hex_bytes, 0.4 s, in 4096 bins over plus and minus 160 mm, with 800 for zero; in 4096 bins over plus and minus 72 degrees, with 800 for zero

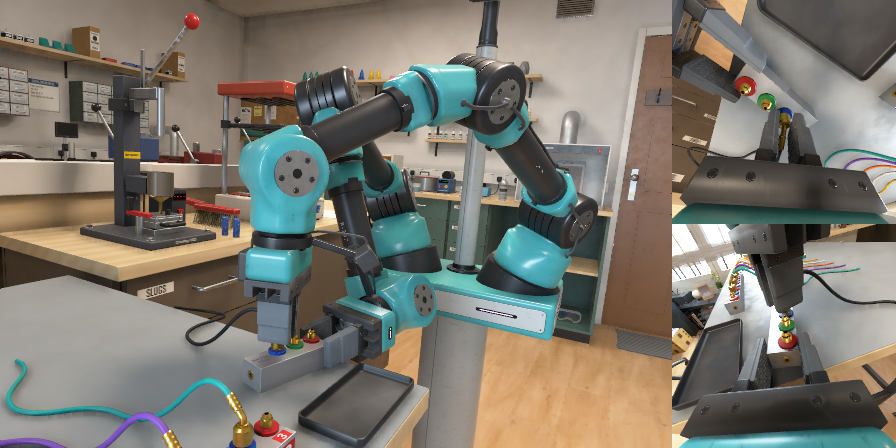R -5 246 559, -69 12 -71, -72 0 70, 35. L -57 209 515, 0 100 -1, -19 -1 -98, 15. Camera 268, 1 15 99, 100 -6 0

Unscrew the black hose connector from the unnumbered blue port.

800800800800800800FED8018048027FF7FCA66AF6
